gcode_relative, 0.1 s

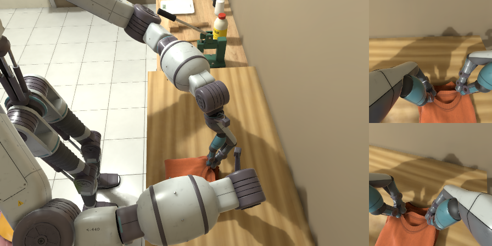R 636 -374 75, -54 36 -76, 81 -2 -58, 0, tips 18 51 153, 29 58 153, 6 64 155. L 625 -269 74, -43 -49 -76, -79 -20 57, 0, tips 18 -51 153, 30 -60 154, 6 -65 155. Base. Camera 495 -731 922, 4 60 -80, 100 -7 0

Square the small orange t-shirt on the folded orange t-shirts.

T1 G91 G1 X1.0 Y0.2 Z1.0 A0.0 B0.0 C0.0 S0.4
T2 G91 G1 X0.6 Y0.6 Z0.3
